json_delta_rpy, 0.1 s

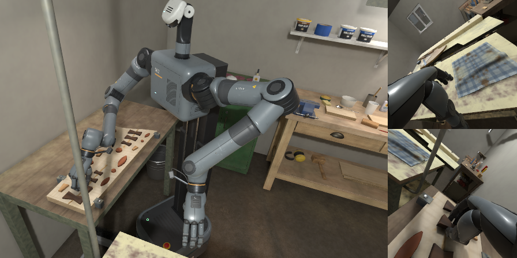R 521 -21 886, 2 1 -100, 85 52 2, 13, tips 17 33 123, 25 63 124, 6 63 124, -13 42 56. L 322 456 984, 1 0 -100, -60 -80 0, 96, tips 17 13 122, 29 -106 123, 6 -107 125, -18 -107 121. Base. Camera 693 819 1725, -57 -61 -54, -77 63 11

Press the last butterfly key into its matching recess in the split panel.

{"right": {"position": {"x": 0.0, "y": 0.0, "z": -0.5}, "grip": 0.11, "thumb": {"thumb_x": 0.0, "thumb_y": -2.6, "thumb_z": 0.5}, "index": {"index_x": 0.0, "index_y": 2.0, "index_z": 0.5}, "middle": {"middle_x": 0.0, "middle_y": 2.0, "middle_z": 0.5}}}
